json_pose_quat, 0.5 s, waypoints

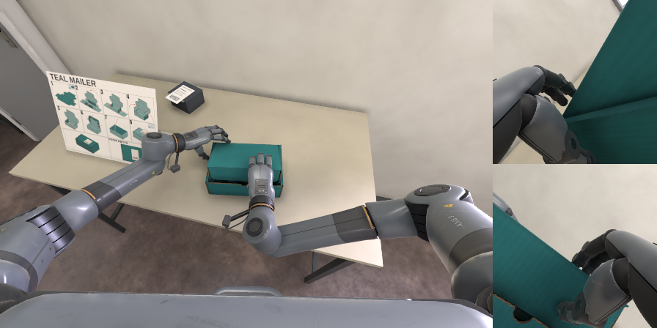R 485 -23 931, 72 -4 -69, 69 -1 72, 42, tips 16 19 124, 26 77 125, 6 77 125, -15 79 121. L 622 123 871, 27 -43 -86, -46 73 -51, 87, tips 17 5 123, 28 -99 124, 6 -98 125, -17 -98 121. Base. Head 1 55. Camera 120 1 1491, 57 1 -82, 2 -100 0
{"right": {"position": [0.485, -0.023, 0.931], "rotation": [0.287, 0.660, 0.641, 0.267], "gripper": 0.042, "thumb": [0.016, 0.019, 0.124], "index": [0.026, 0.077, 0.125], "middle": [0.006, 0.077, 0.125], "ring": [-0.015, 0.079, 0.121]}, "left": {"position": [0.622, 0.123, 0.871], "rotation": [0.071, -0.267, 0.927, -0.252], "gripper": 0.087, "thumb": [0.017, 0.005, 0.123], "index": [0.028, -0.099, 0.124], "middle": [0.006, -0.098, 0.125], "ring": [-0.017, -0.098, 0.121]}, "base": [0.000, 0.000, 0.000], "head": [0.019, 0.964]}

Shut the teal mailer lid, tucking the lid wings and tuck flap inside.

{"right": {"position": [0.483, -0.021, 0.921], "rotation": [0.298, 0.656, 0.635, 0.278], "gripper": 0.041, "thumb": [0.017, 0.019, 0.124], "index": [0.026, 0.078, 0.125], "middle": [0.006, 0.076, 0.125], "ring": [-0.016, 0.079, 0.121]}, "left": {"position": [0.621, 0.123, 0.865], "rotation": [0.074, -0.270, 0.927, -0.249], "gripper": 0.072, "thumb": [0.017, 0.004, 0.124], "index": [0.027, -0.091, 0.126]}}
